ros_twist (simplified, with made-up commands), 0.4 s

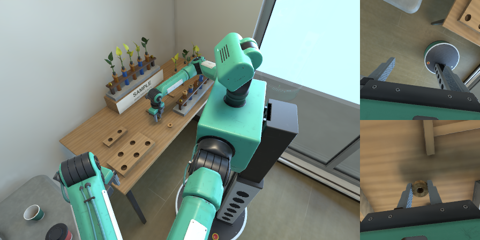R 511 -214 888, 1 0 -100, -23 -97 0, 32. L 365 433 1222, 0 0 -100, 0 -100 0, 110. Base. Camera 66 548 1852, 23 -62 -75, -94 -35 0

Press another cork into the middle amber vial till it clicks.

right_twist: {linear: {x: -0.039, y: -0.083, z: 0.202}, angular: {x: 0.00, y: 0.00, z: 0.00}}
right_gripper: {position: 0.022}
left_twist: {linear: {x: 0.000, y: 0.000, z: 0.000}, angular: {x: 0.00, y: 0.00, z: 0.00}}
left_gripper: {position: 0.110}
cmd_vel: {linear: {x: 0.000, y: 0.000}, angular: {z: 0.000}}
